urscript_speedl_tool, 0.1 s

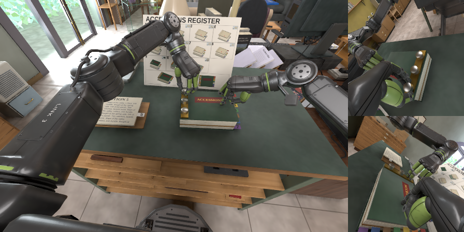R 185 359 379, -34 93 11, -89 -35 30, 0, tips 21 44 80, 17 49 125, 6 44 75, -10 40 66, -20 34 61. L 41 345 441, 0 100 0, -68 0 73, 20, tips 16 -30 124, 24 -64 126, 6 -65 126, -10 -40 66, -21 -39 60. Base. Head 7 49. Camera 428, 0 75 66, 100 0 0

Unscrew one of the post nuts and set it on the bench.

speedl(in_tool([0.000, 0.000, 0.000, 0.00, 0.00, 0.00]), a=5) # right
rq_move(255) # right
set_thumb([0.000, 0.000, 0.000]) # right
set_index([0.000, 0.000, 0.000]) # right
set_middle([0.000, 0.000, 0.000]) # right
set_ring([0.000, 0.000, 0.000]) # right
set_little([0.000, 0.000, 0.000]) # right
speedl(in_tool([0.003, -0.002, 0.001, 0.00, 0.00, -0.34]), a=5) # left
rq_move(243) # left
set_thumb([0.000, -0.010, -0.004]) # left
set_index([0.003, -0.010, -0.006]) # left
set_middle([0.000, 0.000, 0.000]) # left
set_ring([0.000, 0.000, 0.000]) # left
set_little([0.000, 0.000, 0.000]) # left
set_base([0.000, 0.000, 0.00])
set_head([0.00, 0.00])
